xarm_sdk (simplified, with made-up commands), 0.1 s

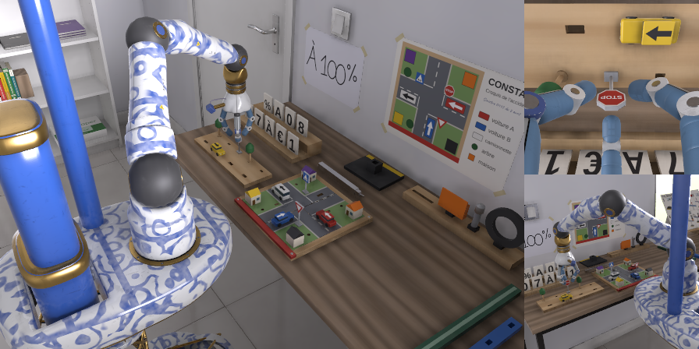R 449 349 85, 1 0 -100, 47 88 1, 33, tips 0 -24 147, 22 13 146, -21 12 147. Base. Camera -178 -778 827, 44 69 -57, 84 -54 0
arm.set_servo_cartesian([449.0, 348.7, 85.2, 179.6, 0.2, 151.8])
arm.set_gripper_position(200)
arm.move_thumb(0.0, -24.2, 146.6)
arm.move_index(22.1, 12.6, 146.2)
arm.move_middle(-21.2, 12.1, 146.7)
base.move(0.0, 0.0, 0.0)

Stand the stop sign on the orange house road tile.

arm.set_servo_cartesian([449.0, 348.9, 76.9, 179.5, 0.2, 151.8])
arm.set_gripper_position(148)
arm.move_thumb(0.0, -19.2, 146.6)
arm.move_index(19.1, 11.1, 146.2)
arm.move_middle(-16.1, 9.1, 146.7)
base.move(0.0, 0.1, 0.0)
